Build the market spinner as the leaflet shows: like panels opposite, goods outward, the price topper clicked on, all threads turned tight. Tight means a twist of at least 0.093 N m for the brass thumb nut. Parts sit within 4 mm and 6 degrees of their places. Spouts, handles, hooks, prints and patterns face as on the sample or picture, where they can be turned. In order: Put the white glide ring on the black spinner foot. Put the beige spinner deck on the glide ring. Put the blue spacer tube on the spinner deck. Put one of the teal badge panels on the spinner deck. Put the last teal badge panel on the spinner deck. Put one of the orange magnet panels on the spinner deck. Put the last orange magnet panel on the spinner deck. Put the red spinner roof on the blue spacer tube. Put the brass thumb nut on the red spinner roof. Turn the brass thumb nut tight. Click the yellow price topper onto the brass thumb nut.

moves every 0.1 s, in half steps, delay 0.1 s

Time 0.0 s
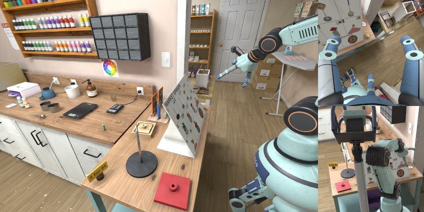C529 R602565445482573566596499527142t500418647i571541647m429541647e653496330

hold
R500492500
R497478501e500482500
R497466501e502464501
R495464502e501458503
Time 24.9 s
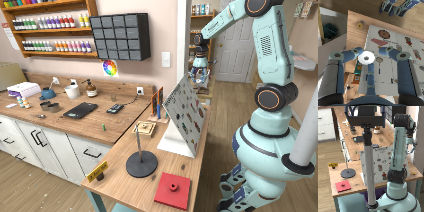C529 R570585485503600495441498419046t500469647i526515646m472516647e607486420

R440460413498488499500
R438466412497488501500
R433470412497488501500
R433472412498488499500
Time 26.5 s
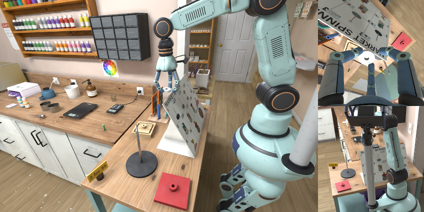C529 R511568411506600496473498404045t500470647i526515646m473517646e592487401

R428528419499488502500
R428534419499488502500
R428538419499488502500
R430542424497488501500
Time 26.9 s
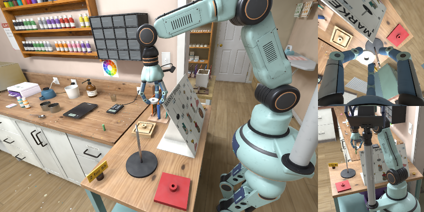C529 R496573393506600497482498402046t500470647i526515646m472516647e578494396

R437542432497488501500m501499500
R448538442499490502500
R464528460499494502500
R475518474499496502500
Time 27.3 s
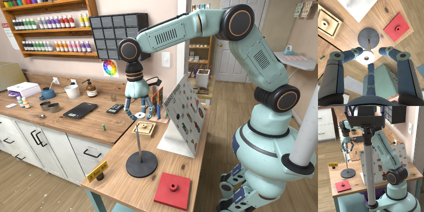C529 R482582378506600497490497401046t500470647i526515646m472516647e564505390

R488506488
R497502496
hold
hold
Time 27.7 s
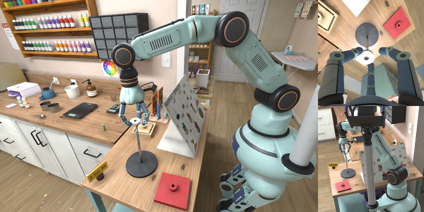C529 R479584374506600497492497400046t500470647i526515646m472516647e561508388

hold
R499502502496500498500
R497506501494500495500
R497510501
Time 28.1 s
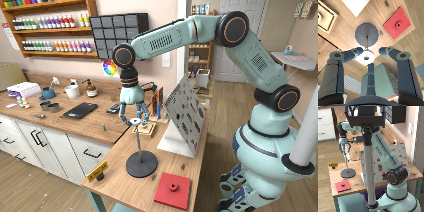C529 R479584374506600495492496400046t500470647i526515646m472516647e561508388

R498510499
R500510500
R500510500
R500512500
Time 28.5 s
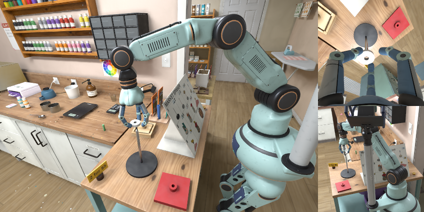C529 R479586374508599494492494400046t500470647i526515646m472516647e559510388

R500512500
R500512500
R500510500
R500510500
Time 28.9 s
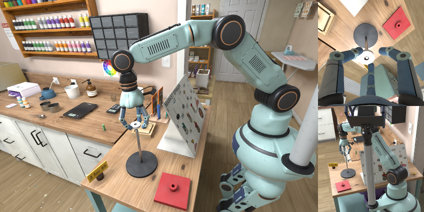C529 R479589374508599494492494400046t500470647i526515646m472516647e559510388

R500510500
R500510500
R500510500
R500510500
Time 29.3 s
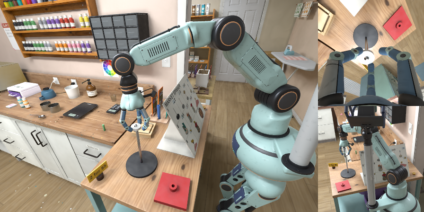C529 R479591374508599494492494400046t500470647i526515646m472516647e558511388

R500512500
R502512501
R502510501
R500508500
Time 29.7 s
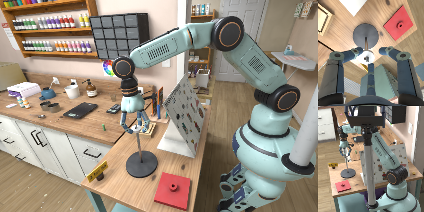C529 R479594375508599494492494400046t500470647i526515646m472516647e558511388

R498510499
R500510500
R500508500
R500504500
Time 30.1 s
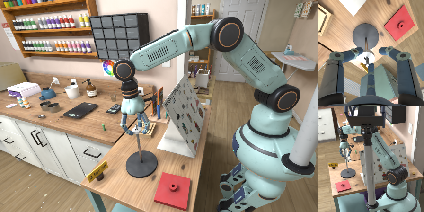C529 R479596374508599494492494400046t500470647i526515646m472516647e558511388

hold
hold
R500510500501500503500
R503520499504500506500
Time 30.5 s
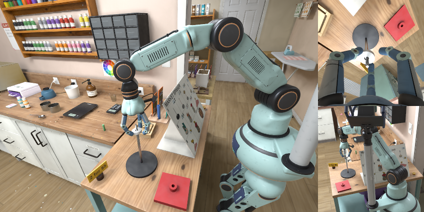C529 R479596374508599494492494400046t500470647i526515646m473516647e558512388

R504526497512500517500
R504532497520500527500
R505532498523500531500
R505530498523500531500
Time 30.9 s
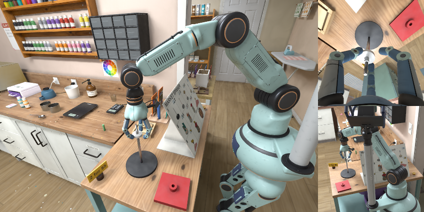C529 R479602374496600502492502400045t500470647i526515646m473516647e562508386

R504530497522500533500
R504534497521500530500
R504544497515500520500
R501554498506500510500
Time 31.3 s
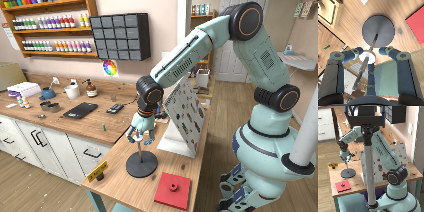C529 R479609374474595518490516402045t500470647i526515646m473516647e567503382

R500560500503500504500
R499560502
R500560500
R500560500
